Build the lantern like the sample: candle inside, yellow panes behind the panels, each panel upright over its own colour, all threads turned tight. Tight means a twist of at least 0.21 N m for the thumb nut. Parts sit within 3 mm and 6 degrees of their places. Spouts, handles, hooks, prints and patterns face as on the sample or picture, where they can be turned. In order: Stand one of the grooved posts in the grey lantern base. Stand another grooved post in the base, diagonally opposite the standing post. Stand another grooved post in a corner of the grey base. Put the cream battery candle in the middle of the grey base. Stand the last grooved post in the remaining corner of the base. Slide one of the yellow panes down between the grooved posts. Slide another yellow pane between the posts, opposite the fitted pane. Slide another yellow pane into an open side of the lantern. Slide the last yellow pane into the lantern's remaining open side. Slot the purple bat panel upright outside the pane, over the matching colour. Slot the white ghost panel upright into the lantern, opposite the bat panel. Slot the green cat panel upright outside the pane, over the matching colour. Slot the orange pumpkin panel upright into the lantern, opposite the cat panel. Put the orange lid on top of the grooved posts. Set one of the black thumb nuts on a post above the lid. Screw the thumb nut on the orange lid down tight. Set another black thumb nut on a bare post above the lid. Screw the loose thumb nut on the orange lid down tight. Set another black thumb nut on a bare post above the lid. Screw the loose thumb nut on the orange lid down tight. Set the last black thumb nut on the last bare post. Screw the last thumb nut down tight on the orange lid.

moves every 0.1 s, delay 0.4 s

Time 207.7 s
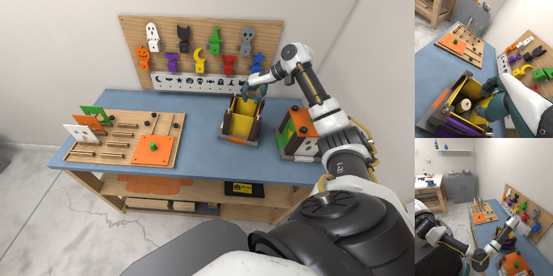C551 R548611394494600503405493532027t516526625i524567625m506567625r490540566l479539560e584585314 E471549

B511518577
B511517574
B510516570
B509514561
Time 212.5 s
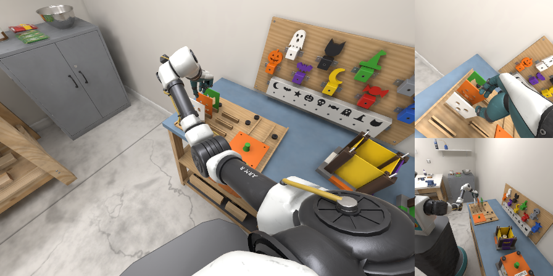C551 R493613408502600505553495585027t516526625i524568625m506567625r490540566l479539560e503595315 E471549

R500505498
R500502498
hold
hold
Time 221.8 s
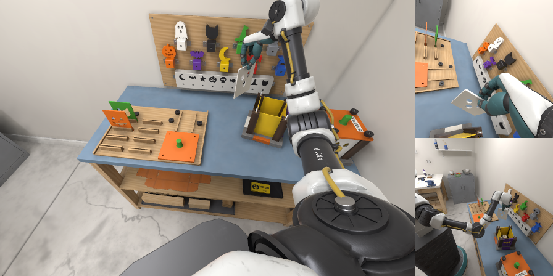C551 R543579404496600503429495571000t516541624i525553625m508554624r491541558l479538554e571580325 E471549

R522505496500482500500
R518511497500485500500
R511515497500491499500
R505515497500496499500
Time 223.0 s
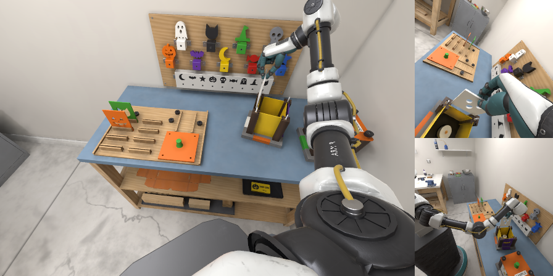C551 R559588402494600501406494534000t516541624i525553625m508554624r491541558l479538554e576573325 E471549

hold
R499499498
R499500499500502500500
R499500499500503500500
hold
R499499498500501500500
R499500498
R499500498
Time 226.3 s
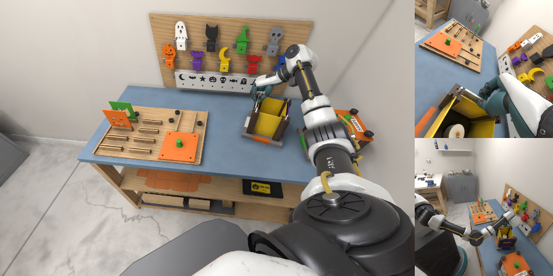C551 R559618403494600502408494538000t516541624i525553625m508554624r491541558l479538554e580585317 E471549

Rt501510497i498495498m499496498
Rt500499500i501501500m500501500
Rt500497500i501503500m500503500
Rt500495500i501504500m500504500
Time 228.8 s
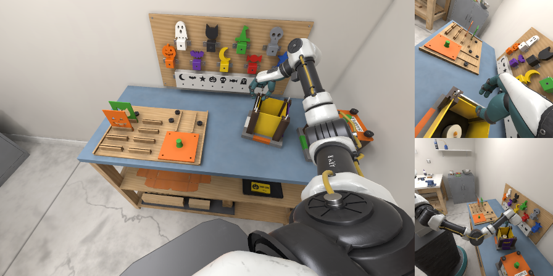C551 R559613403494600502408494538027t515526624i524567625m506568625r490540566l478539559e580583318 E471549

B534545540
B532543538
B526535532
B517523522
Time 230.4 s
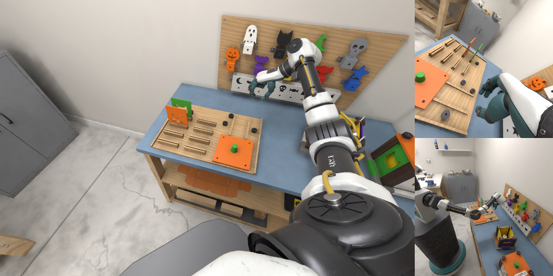C551 R559613402494600501408494538027t515526624i524567625m506568625r490540566l478539559e581583318 E471549

R495478498500502500500
R484478500500507500500
R472486501500513500500
R463494502500517500500
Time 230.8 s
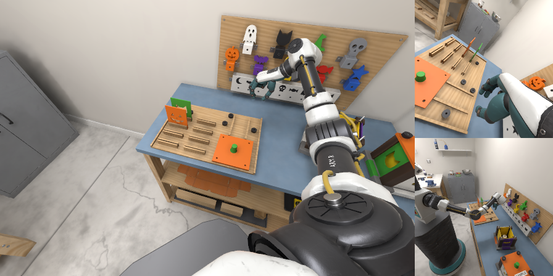C551 R559612402494600501408494538027t515526624i524567625m506568625r490540566l478539559e581583318 E471549

R460499502500519500500
R459502502500519500500
R460503503500519500500
R460502503501519500500
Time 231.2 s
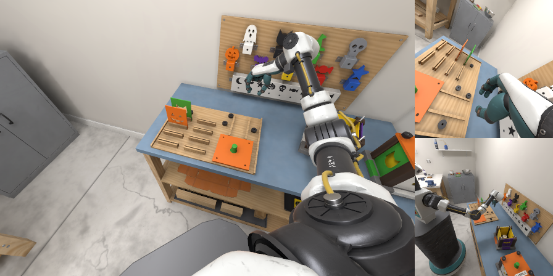C551 R549606404494600502415494552027t515526624i524567625m506568625r490540566l478539559e579586317 E471549

R460501503501518500500
R460501503500518500500
R459502503500519500500
R460502503500519499500
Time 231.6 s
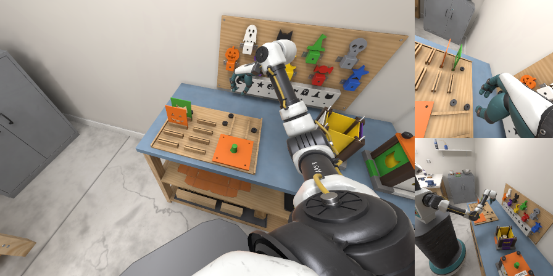C551 R533608405495600504433494574027t515526624i524567625m506568625r490540566l478539559e568596317 E471549

R460502502500519499500
R460501503500519499500
R461502503501519499500
R461501503501519500500
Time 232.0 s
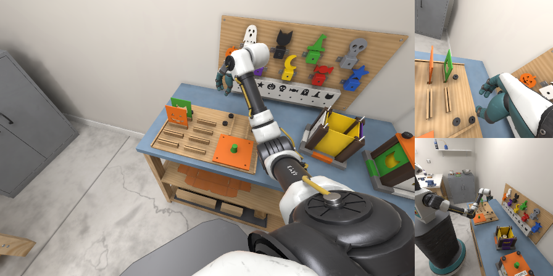C551 R516609407496600505455494589027t515526624i524567625m506568625r490540566l478539559e546604318 E471549

R461502503500519500500
R460502503500519499500
R460502503500519499500
R460501503501519499500
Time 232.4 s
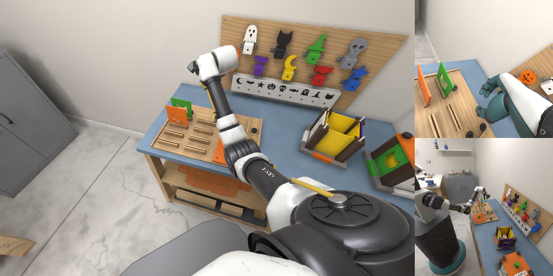C551 R500611409497600506481494598027t515526624i524567625m506568625r490540566l478539559e523604316 E471549

R462501503501518500500
R467503502500515500500
R474505501500512500500
R484508500500508500500
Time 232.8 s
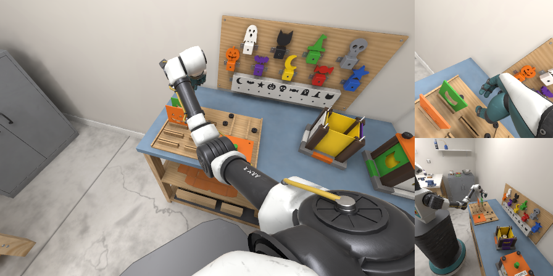C551 R483612411499600506508495599027t515526624i524567625m506568625r490540566l478539559e505597315 E471549

R492510499501504500500
R498509499
R500507498
R500503499
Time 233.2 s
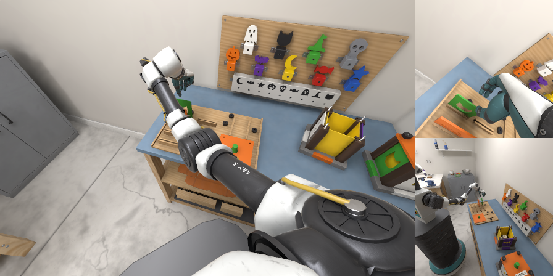C551 R472615412500600505526495596027t515526624i524567625m506568625r490540566l478539559e497590315 E471549

R500502499
hold
hold
hold
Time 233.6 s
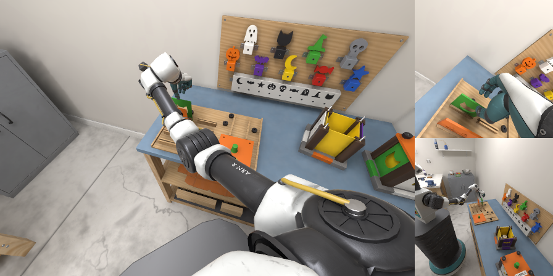C551 R472619412500600506527494596027t515526624i524567625m506568625r490540566l478539559e496590314 E471549

R501505498t500503500i500495500m500496500
R501512497
R501515497t500503501i500495500m500496501
R500512498t500503501i500495500m500496501
R500507499t500504500i500495500m500495500
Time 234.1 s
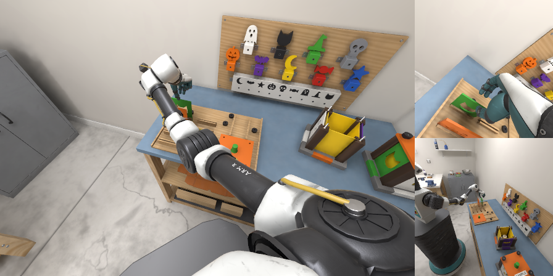C551 R472619412500600506527494596027t515526624i524567625m506568625r490540566l478539559e497591314 E471549

Rt500506500i500494500m500494500
Rt500505500i500494500m500494500
Rt500505500i500494500m500494500
Rt500505500i500495500m500494500
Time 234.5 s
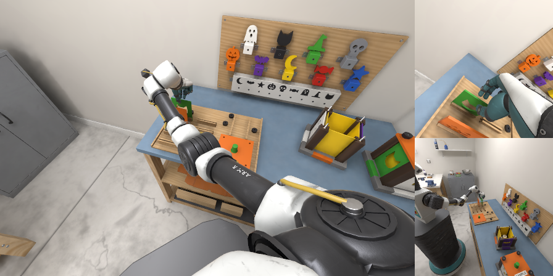C551 R472625412501600506527494596016t515530625i524560626m506562626r490540566l478539559e498593313 E471549

Rt500505500m500495500
Rt500507498i499495498m500497498
Rt502521491i497489495m499491494r500500498l500500498
Rt504533482i495483491m499486490r500500497l501500497
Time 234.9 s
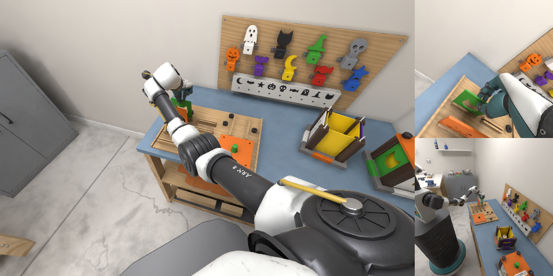C551 R472626412500600506527494596003t515536625i524553626m506554626r490540566l478539559e498593313 E471549

Rt505535481i494482491m499484490r500500497
Rt505535481i495481490r500500497l501501498
Ri494481491r500500497l501500498
Rr500500497l500500498
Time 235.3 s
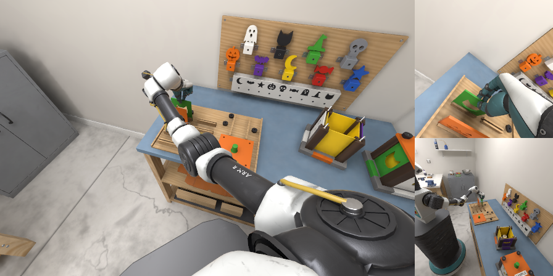C551 R472626412500600506527494596000t515538624i524552626m506552625r490540565l478539558e498593313 E471549

Rr500500497l500500498
Rl501498500
hold
Ri493481490
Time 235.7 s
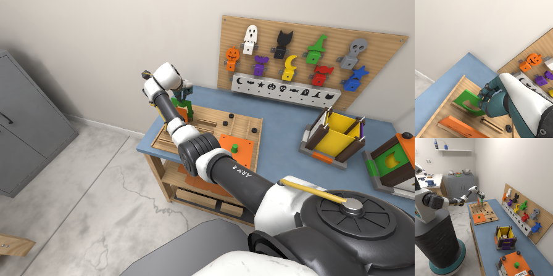C551 R472626412500600506527494596000t515539624i524551626m505552624r490540561l479540555e498593313 E471549

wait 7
R500491498
R500483498
R499475499
R499472498
R500474499
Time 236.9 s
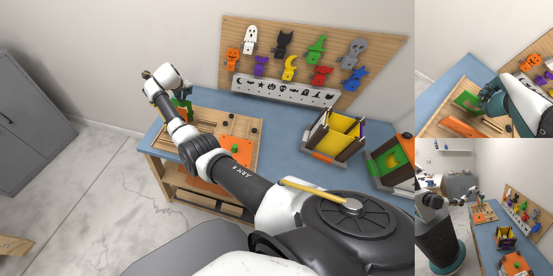C551 R472626412501600506527494596000t515539624i524551625m505551624r490540559l480538555e497593313 E471549

R500482498499500499500
R500489499
R500494499500500500500
hold
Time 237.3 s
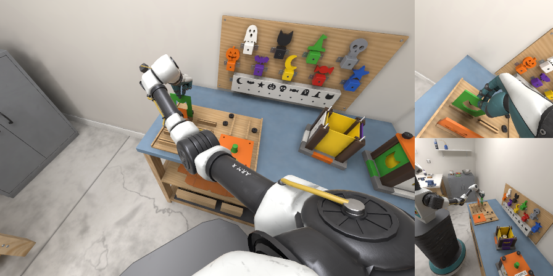C551 R472616412500600506527494596000t515539624i524551625m505552624r490540559l480538555e496590314 E471549

hold
B500500499
B501500490
B501500473
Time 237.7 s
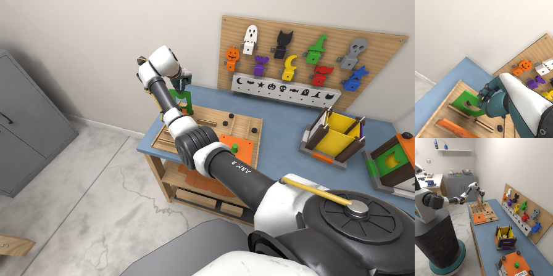C551 R472613412501600506527494596000t515539624i524551625m505552624r490540559l480538555e496589315 E471549

B502499455
B502499443
B503499439
B502499442
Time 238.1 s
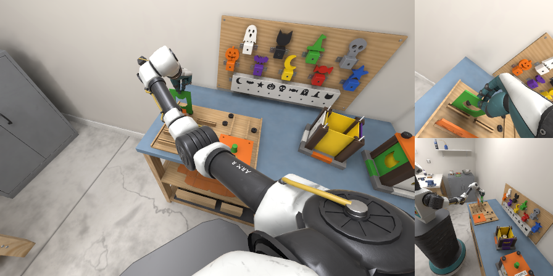C551 R472613412501600506527494596000t515539624i524551625m505552624r490540559l480538555e498589315 E471549

B502499452
B501499466
B501499485
hold
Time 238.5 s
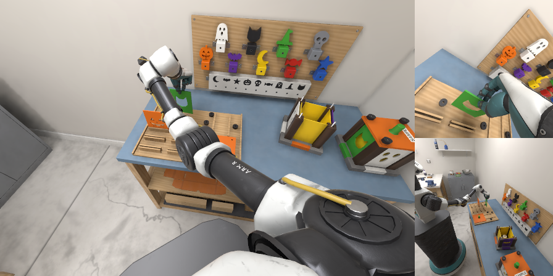C551 R473613412501600506527494596000t515539624i524551625m505552624r490540559l480538555e498589315 E471549

hold
hold
hold
R500498498
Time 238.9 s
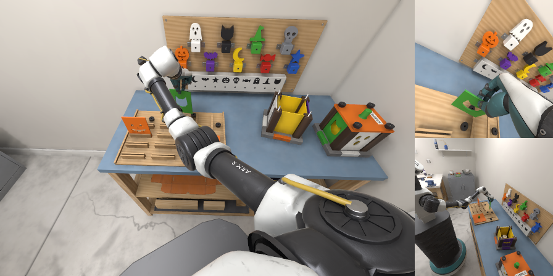C551 R472613412501600506527495596000t515539624i524551625m505552624r490540559l480538555e496589315 E471549

hold
hold
hold
R501487498
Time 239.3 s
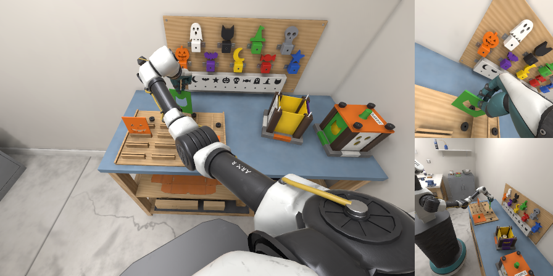C551 R472613412501600506527494596000t515539624i524551625m505552624r490540559l480538555e496589315 E471549

R504476498
R519472500
R536477500
R549481501
R553485500
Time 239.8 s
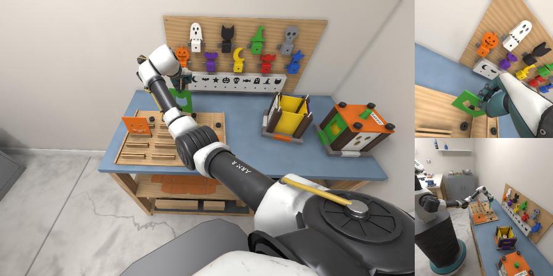C551 R473609412501600506527494596000t515539624i524551625m505552624r490540559l480538555e496588315 E471549

R554486500
R554487500
R554486501
R555487501
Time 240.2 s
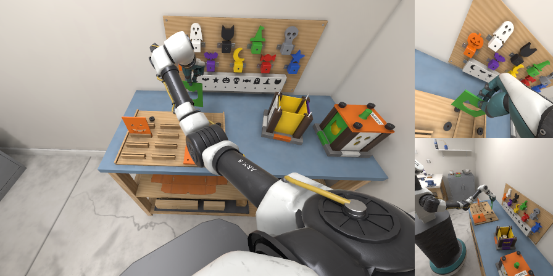C551 R491601413501600506527494596000t515539624i524551625m505552624r490540559l480538555e506592319 E471549

R555486501
R555487500
R554486500
R554486500
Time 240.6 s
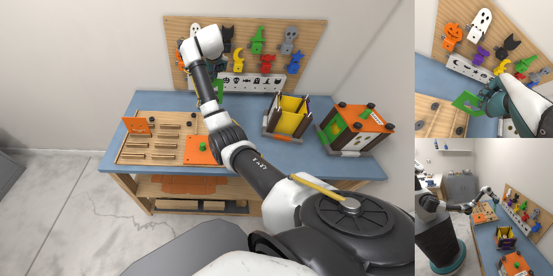C551 R514596414501600506527494596000t515539624i524551625m505552624r490540559l480538555e521595323 E471549

R555486500
R555486500500499500500
R555486501
R554487501
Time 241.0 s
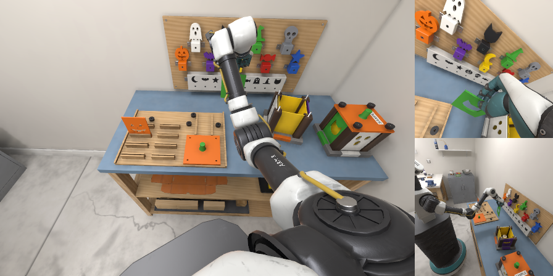C551 R537592414501600506527494596000t515539624i524551625m505552624r490540559l480538555e540594326 E471549

R554487500
R555486500501500500500
R554486500
R554486500
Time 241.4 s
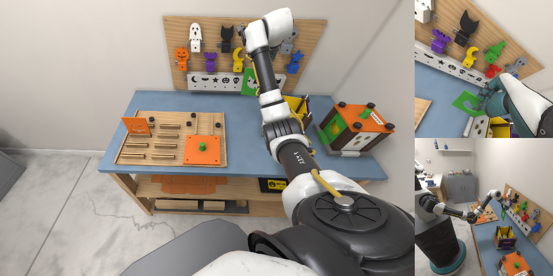C551 R559587415501600505526495596000t515539624i524551625m505552624r490540559l480538555e559588325 E471549

R554486500
R553488501
R545496500
R533506499
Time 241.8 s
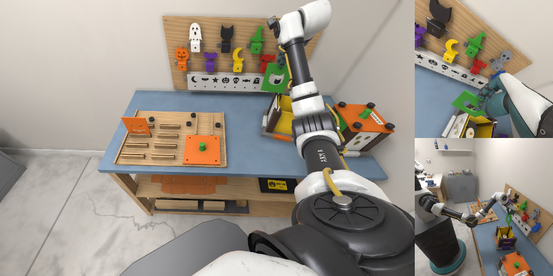C551 R582582416500600506526494596000t515539624i524551625m505552624r490540559l480538555e575580323 E471549

R519512499
R506513499
R500511498
R499507498
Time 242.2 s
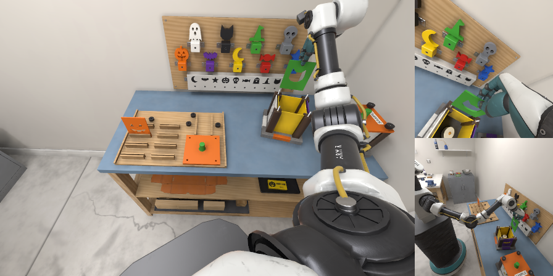C551 R601581417500600506526494596000t515539624i524551625m505552624r490540559l480538555e582573321 E471549

R499503498
R499501498
hold
hold
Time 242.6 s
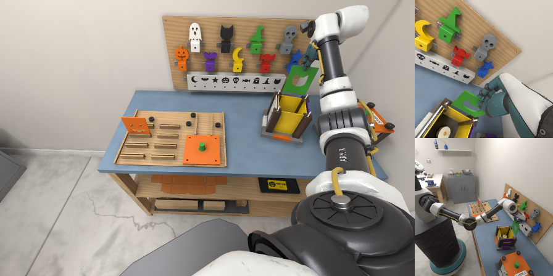C551 R603587417500600506526494596000t515539624i524551625m505552624r490540559l480538555e585575319 E471549

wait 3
R500499498
R500500498501501501500
R500501498502502502500
hold
R499499497
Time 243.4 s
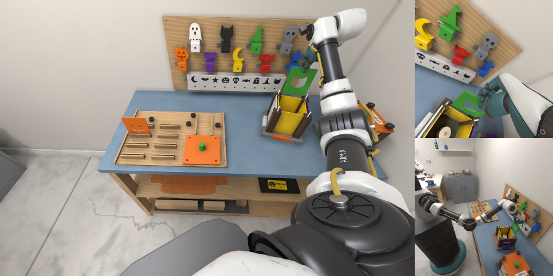C551 R603587417500600506526494596000t515539624i524551625m505552624r490540559l480538555e585575318 E471549

R499500498
R499501498
hold
R499500498
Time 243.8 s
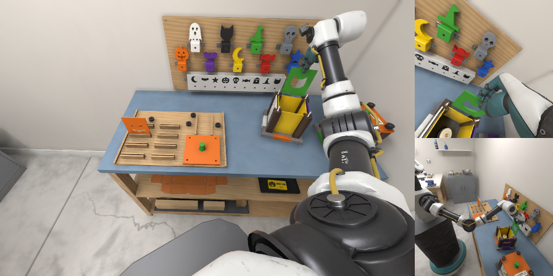C551 R603588417499600508528493596000t515539624i524551625m505552624r490540559l480538555e587576317 E471549

R500500498
R500501498
R500502498
R499502498
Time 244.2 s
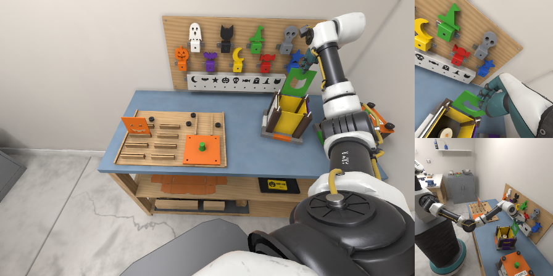C551 R603589417499600508528493596000t515539624i524551625m505552624r490540559l480538555e587576317 E471549

hold
hold
hold
hold
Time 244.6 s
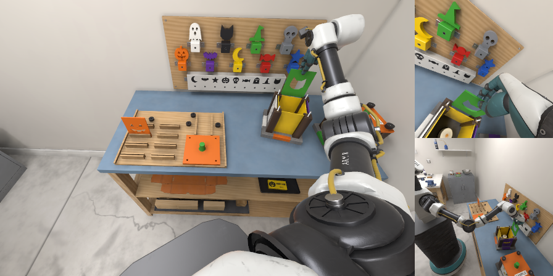C551 R604591417499600508528493596000t515539624i524551625m505552624r490540559l480538555e587576316 E471549

R499506497
R499516497500501501500
R500526498
R500532498
R499536498
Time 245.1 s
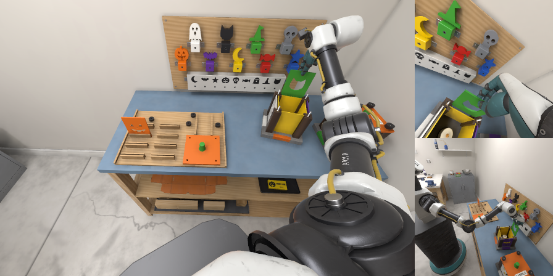C551 R603592417499600508528493596000t515539624i524551625m505552624r490540559l480538555e588577315 E471549

R499536498
R499530498
R499524498
R499516498
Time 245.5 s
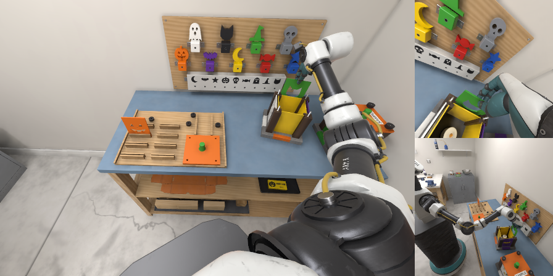C551 R603606417498600507529493596000t515539624i524551625m505552624r490540559l480538555e590581312 E471549

R499510498
R499504498
hold
hold
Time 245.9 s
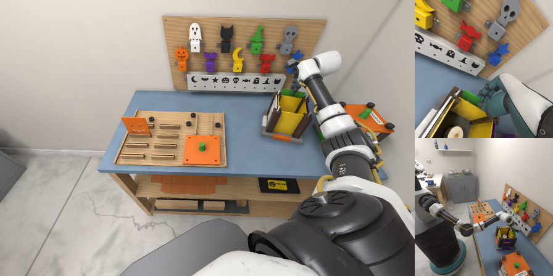C551 R603617417498600508529493596000t515539624i524551625m505552624r490540559l480538555e589585310 E471549

Rt504527487i495485493m500488493l499500500
Rt501510497i498495498m500496498l499500500
Rt500499500i500501500m500501500l501500500
Rt500497500i500503500m499503500l501500500
Rt500495500i500504500m499504500
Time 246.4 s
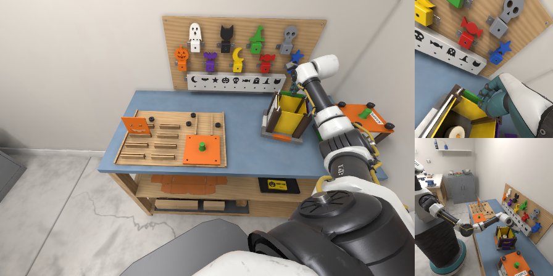C551 R603618417498600508529493596000t515539624i524551625m505552625r490540559l480538555e589585310 E471549

Rt500486500i501515499m499514500r500500503l500501503
Rt500484500i499515499m500513500r500500504
Rt500488500i499509499m501508500r500499503l500500502
Rt500499500i499502500r500500502l500500502
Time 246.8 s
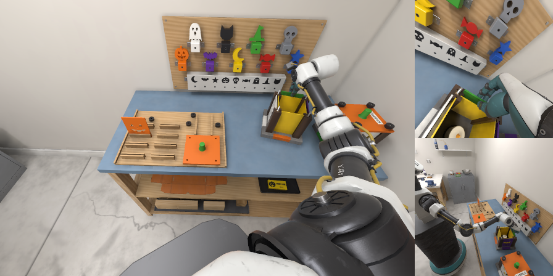C551 R603618417498600508529493596002t515537624i525554626m506555625r490540559l479538554e589585310 E471549

Rr500500502
R500496498r500500502
R500487498t500502500r500500502l500501501
R499477498
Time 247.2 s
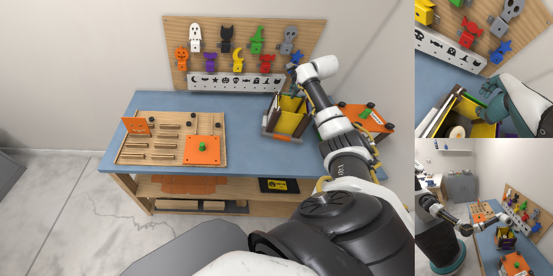C551 R603618417498600507529493596030t515523624i524568625m506567625r490540562l479538557e589586310 E471549

R499472498r500500502
R499476498
R499485498
hold
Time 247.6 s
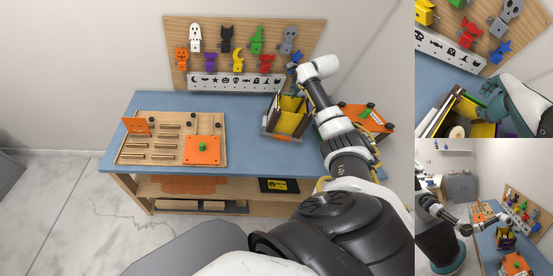C551 R603616417498600508529493596027t515526624i524568625m506567625r490540565l479539559e590584310 E471549

hold
hold
B499504505
B498516518
